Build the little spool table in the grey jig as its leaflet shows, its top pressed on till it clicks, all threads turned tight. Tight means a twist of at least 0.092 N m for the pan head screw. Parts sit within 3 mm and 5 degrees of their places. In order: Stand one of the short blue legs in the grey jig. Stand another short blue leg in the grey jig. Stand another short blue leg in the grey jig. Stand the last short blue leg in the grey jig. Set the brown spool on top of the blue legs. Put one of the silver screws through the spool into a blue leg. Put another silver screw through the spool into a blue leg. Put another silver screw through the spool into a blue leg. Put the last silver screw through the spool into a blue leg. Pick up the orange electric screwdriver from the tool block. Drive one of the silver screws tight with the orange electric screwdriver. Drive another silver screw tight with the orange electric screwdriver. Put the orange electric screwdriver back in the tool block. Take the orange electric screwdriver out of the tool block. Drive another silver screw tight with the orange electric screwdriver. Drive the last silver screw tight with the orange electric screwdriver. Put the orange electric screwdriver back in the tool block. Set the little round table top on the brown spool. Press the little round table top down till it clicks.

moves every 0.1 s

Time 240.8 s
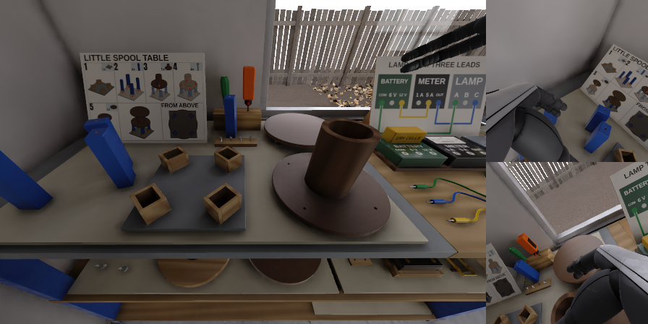C538 R567502317409541510527537589096t515488623i521606624m504606625e630535262 L416499282548564560587472459096t515512623i521394624m504394625e377505197 E491538

hold
R500499500 L500499500
R500495499e499497501 L500495499e502494496
R500490498e499493501 L500490498e503488492
R500486498e498488500 L501486498501500500500e504482490
R501483499501500500500e498485499 L500483498e505478489
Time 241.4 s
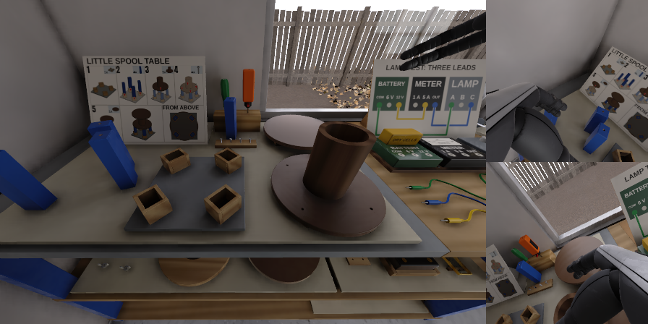C538 R567501318409541510527537589096t515488623i521606624m504606625e629536264 L415498283548563560587473459096t515512623i521394624m504394625e378504197 E491538

R501479499e497482500 L500480499e506474489
R500476499e495479503 L500476499e507471489
R500474499e494477504 L500474499e508469490
R500477500e496478500 L500477500e506472491
R500480500e498479497 L500480500e505474492
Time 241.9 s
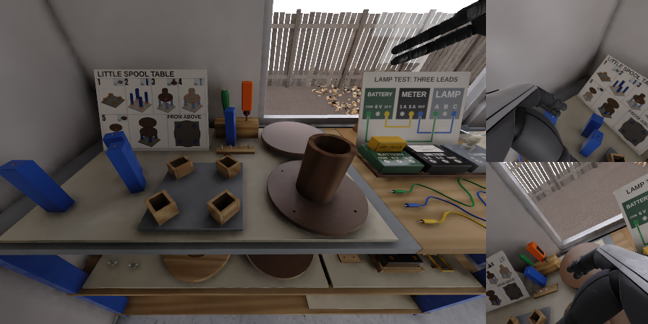C538 R566500324409541510526536589096t515488623i521606624m504606625e626536271 L415497288549563560587473459096t515512623i521394624m504394625e380500197 E491538

R500480500e498480497 L500480500e504475492
R500479500e498479497 L500479500e504474492
R499479500e498479497 L500478500e505473492
R500480500e498480497 L500480500e504474493
R500479500e498479497 L500480500e504474493
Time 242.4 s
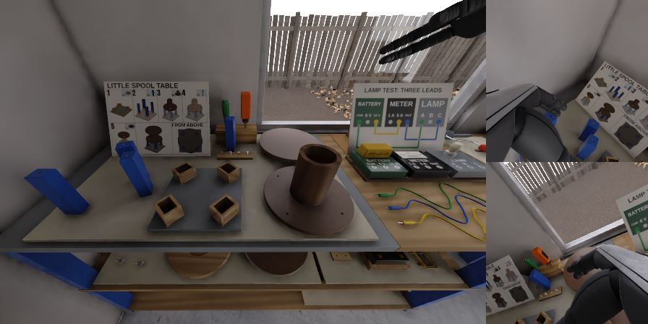C538 R565500330409541510526536589096t515488623i521606624m504606625e623536276 L414497294549563560587473459096t515512623i521394624m504394625e382497199 E491538

R500479500e499479496 L500479500e504474493
R500479500e498478496 L500478500e505474494
R500481500e499480496 L500481500e504476494
R500482500e499481496 L500482500e503477494
R500481500e498480496 L500481500e503476495
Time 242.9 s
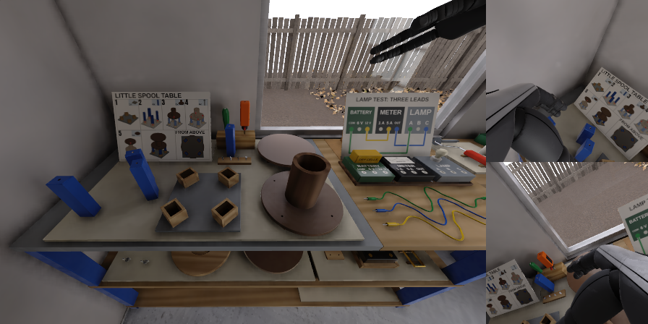C538 R564501335409541510526536589096t515488623i521606624m504606625e622536279 L413498300548563560587473459096t515512623i521394624m504394625e383495202 E491538

R500479501e498478497 L500479500e504474495
R500479501e498478497 L500479500e504474495
R500479500e498478497 L500478501e504474496
R500480500e498479497 L500480501e504475496
R500481501e498479497 L500481500e503476496
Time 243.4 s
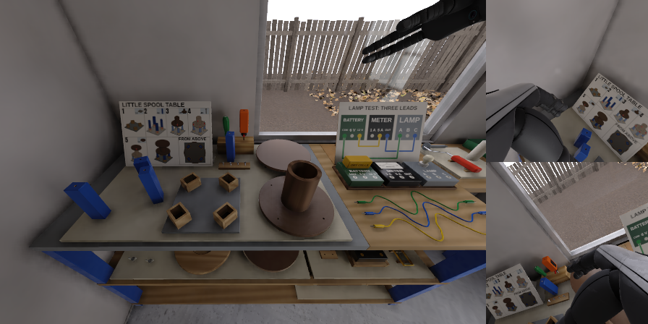C538 R563501341409541510526536589096t515488623i521606624m504606625e620536283 L412498305548563560587473459096t515512623i521394624m504394625e384493205 E491538

R499480501e498478497 L500480500e503476496
R499479500e498478497 L500479501e504475497
R500479500e498478497 L500480501e504475497
R500479501e498478497 L500479501e504475497
R500480501e498478497 L500480500e503476497
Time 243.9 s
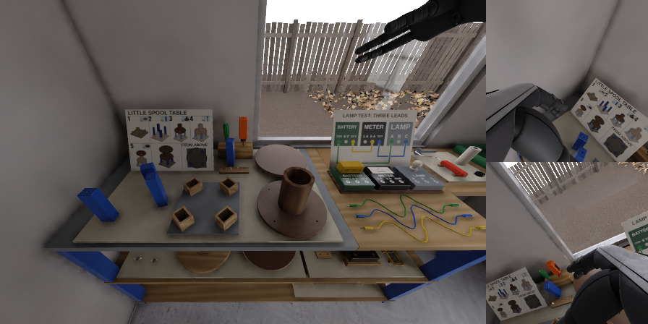C538 R562501345409541510526536589096t515488623i521606624m504606625e618536286 L411499310548563560587473459096t515512623i521394624m504394625e386491207 E491538

R500481501e499479497 L499480500e503476497
R500480501e498479497 L499480501e503476498
R500479501e498478498 L500479501e503476499
R500481500499500500500e499479497 L500481501e503476499
R500483500e500480496 L500482501e502477498
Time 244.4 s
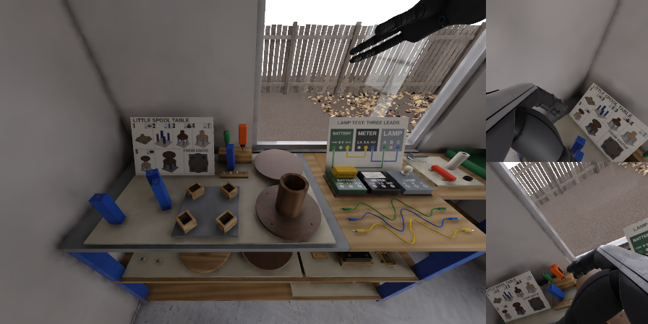C538 R562502350409541510526537589096t515488623i521606624m504606625e616536288 L410499314548563560587473459096t515512623i521394624m504394625e386489210 E491538

R500486501e501482495 L500485501500500500500e501478498
R500489501e501486496 L500489501e501482499
R500493501e500492498 L500494501e501489499
hold
hold
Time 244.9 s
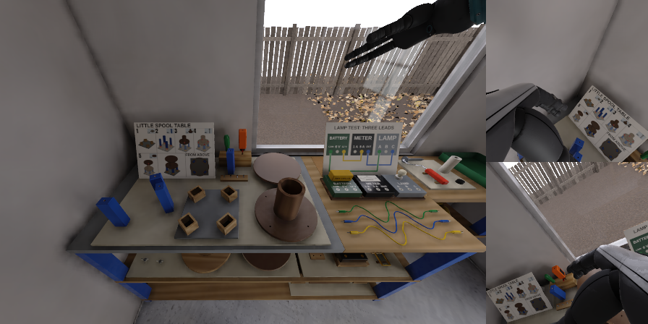C538 R561505352409541510526537589096t515488623i521606624m504606625e616537289 L410502317548563560587473459096t515512623i521394624m504394625e386489212 E491538

hold
hold
R500499500
hold
B502499496
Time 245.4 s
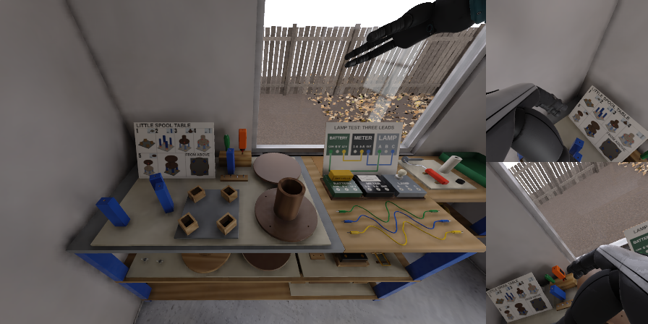C538 R561505352409541510526537589096t515488623i521606624m504606625e616537289 L410502317548563560587473459096t515512623i521394624m504394625e387489212 E491538

B509495484
B518489468
L502500504499500500500 B527484452
B533480441
B536477435
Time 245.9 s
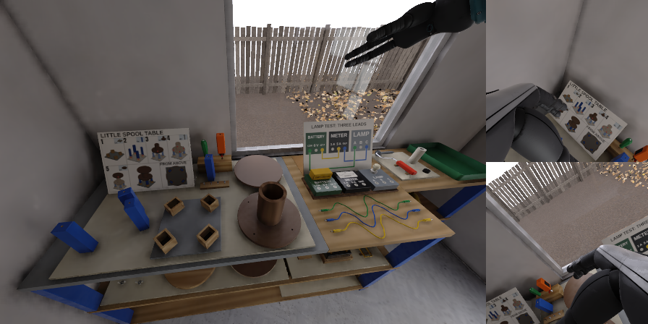C538 R561505352409541510527537589096t515488623i521606624m504606625e616537289 L410502317549564560587472459096t515512623i521394624m504394625e387489212 E491538

B537477434
B534479438
B529482446
B523486458
B515491474
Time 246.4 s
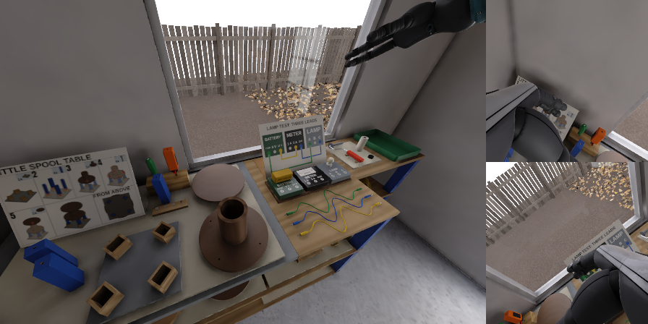C538 R561505352409541510526537589096t515488623i521606624m504606625e616537288 L410502317548564560587472459096t515512623i521394624m504394625e386489211 E491538

B505497490
hold
hold
hold
hold
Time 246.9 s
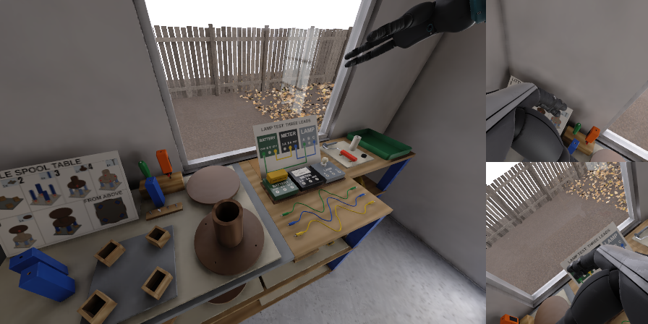C538 R561504352409541510526537589096t515488623i521606624m504606625e617537289 L410501317549564560587472459096t515512623i521394624m504394625e387489212 E491538

hold
hold
hold
E510502
E534508
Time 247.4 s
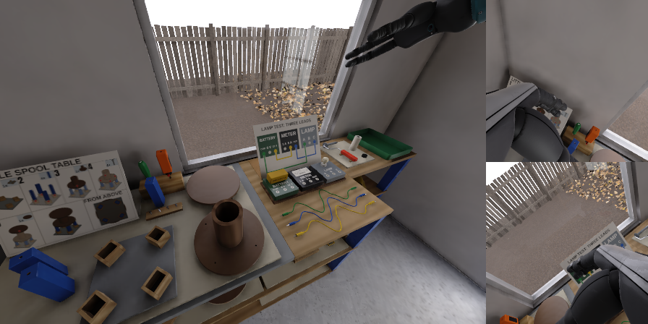C538 R562504352410541511527537589096t515488623i521606624m504606625e617537288 L411501317549564560587472458096t515512623i521394624m504394625e387489213 E491538

E567516
E598523
E616527
E617527
E601523
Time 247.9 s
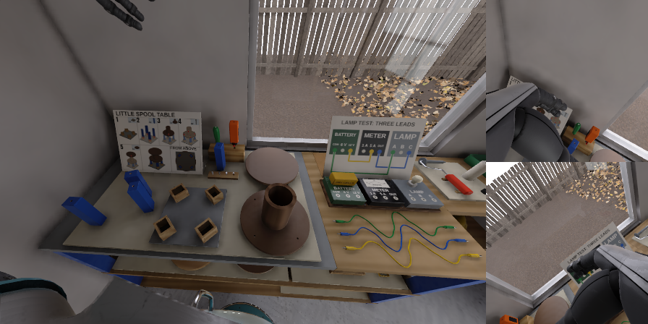C545 R613502309425541552566537565096t515488623i521606624m504606625e631535227 L463499351571564529557472422096t515512623i521394624m504394625e393486270 E519545

E569516
hold
hold
hold
hold
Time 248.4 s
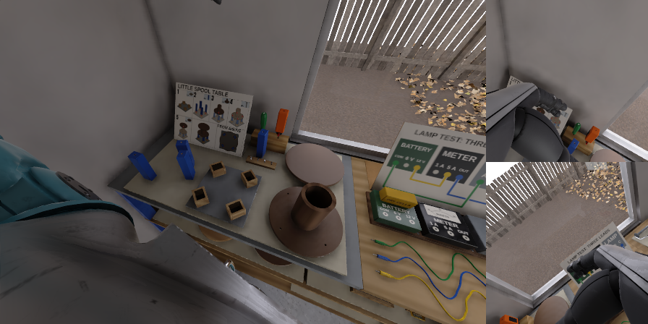C548 R629501281440541568580537548096t515488623i521606624m504606625e627534197 L493498357576564511537472411096t515512623i521394624m504394625e405485295 E533548

hold
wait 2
Le499505506
Le498512515
Le498517521
Le499518522
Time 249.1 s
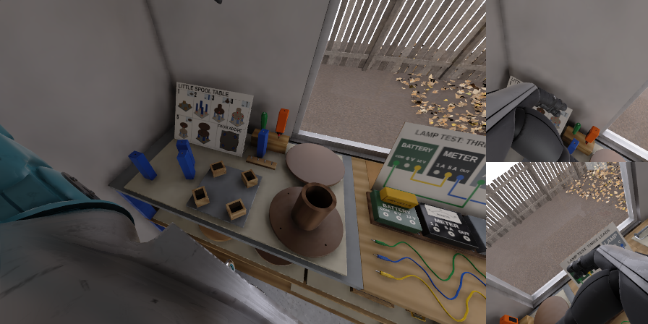C548 R629501281440541568580537548096t515488623i521606624m504606625e627533197 L493498357576564511536472411096t515512623i521394624m504394625e405489300 E533548

Le500517521
Le501516519
Le502516518
Le504515517
Le504514516
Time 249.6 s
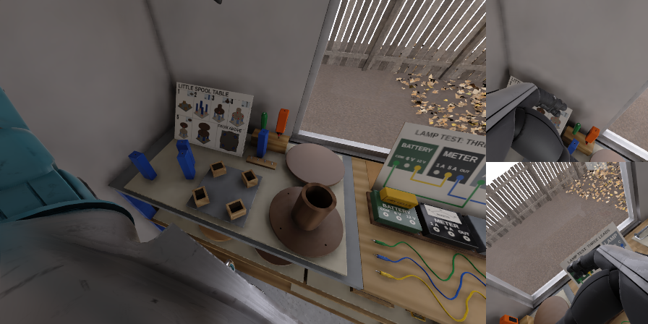C548 R629501281440541568580537548096t515488623i521606624m504606625e627534197 L493498357576564511537472411096t515512623i521394624m504394625e405498310 E533548

Le505513515
hold
hold
hold
hold
hold
